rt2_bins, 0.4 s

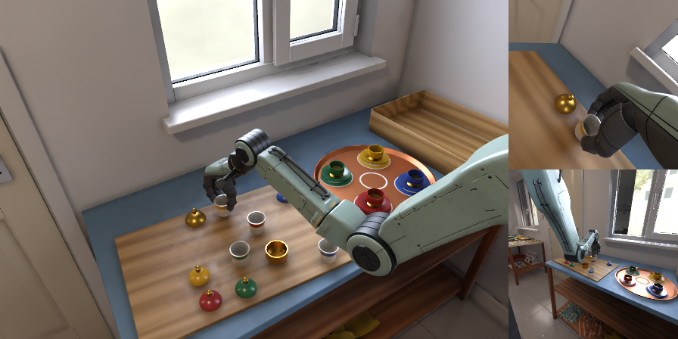R 716 173 830, 1 0 -100, 98 18 1, 42, tips 20 25 148, 31 86 150, 8 87 150, -13 48 75. Base. Camera -27 502 1543, 69 -41 -60, -54 -84 -4

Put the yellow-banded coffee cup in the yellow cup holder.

0 125 89 165 128 129 119 195 128 128 128 128 127 128 128 128 128 128 128 126 128 128 128
